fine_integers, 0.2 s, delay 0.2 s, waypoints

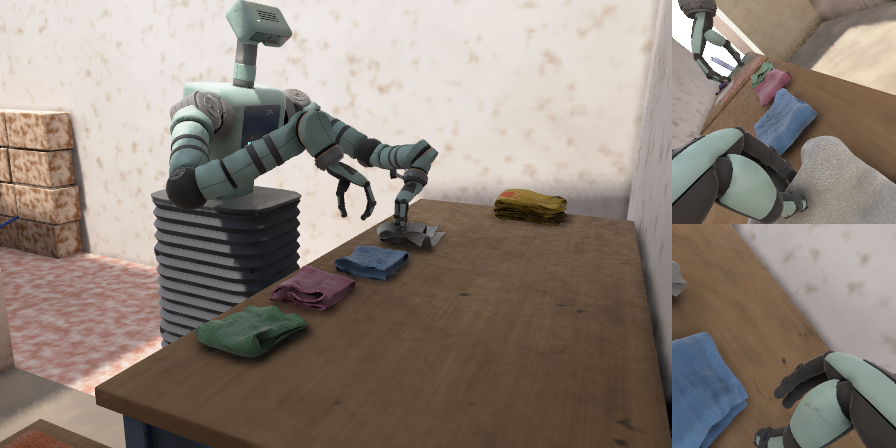R 546 -304 947, 0 0 -100, 99 15 0, 32, tips 13 17 105, 18 62 105, 4 61 105. L 565 -37 861, 0 -7 -100, -3 100 -7, 8, tips 13 -27 105, 18 -48 106, 3 -49 106. Base. Camera 1004 -1350 1214, -42 87 -25, 90 44 1
54610,-30389,94651,-20440,-23839,-36,3173,1283,1715,10475,1780,6164,10514,380,6133,10545,56494,-3737,86148,-441,31386,-1093,836,1285,-2748,10520,1816,-4836,10581,342,-4852,10596,0,0,0

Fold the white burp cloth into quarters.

54644,-30395,94617,-20396,-23790,-80,3181,1290,1703,10476,1754,6166,10533,385,6110,10519,56087,-601,90148,-454,31336,-2475,0,1282,-3192,10409,1816,-4635,10482,355,-4588,10474,-20,75,1
